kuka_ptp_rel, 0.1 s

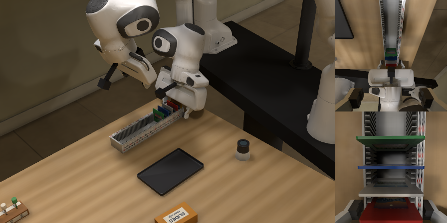R joints 35 30 5 129 -73 12 98, 439 28 782, 33 8 -94, 22 -97 0, 80. L joints 18 26 9 96 9 75 -144, 594 63 975, -33 -8 -94, 22 -97 0, 80. Camera 1079 1111 1675, -40 -71 -58, -86 51 -4

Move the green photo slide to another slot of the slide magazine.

R: PTP_REL {A1 -0.03, A2 -0.08, A3 0.03, A4 0.06, A5 0.07, A6 0.02, A7 -0.07}
R: GRIP(80.0)
